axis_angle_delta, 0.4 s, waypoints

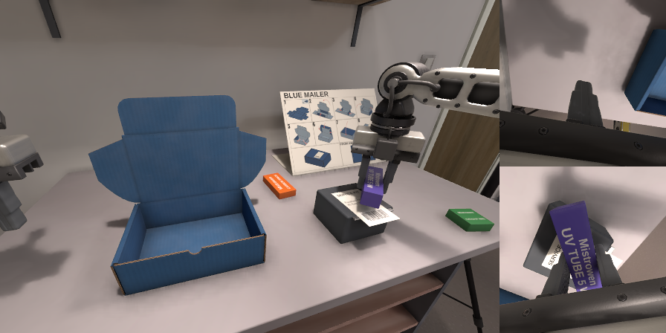R 474 -331 114, 0 -1 -100, -61 -79 1, 33. L 412 303 143, 0 0 -100, 12 -99 0, 0. Base. Camera 131 -13 347, 89 -12 -44, -14 -99 0

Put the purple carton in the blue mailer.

right position: 0.5 16.7 0.2; rotation: 0.02 0.00 1.00 24.0; gripper: 2.8
left position: 0.0 0.0 0.0; rotation: -0.43 0.65 -0.63 0.1; gripper: 0.0
base: 0.0 0.0 0.0
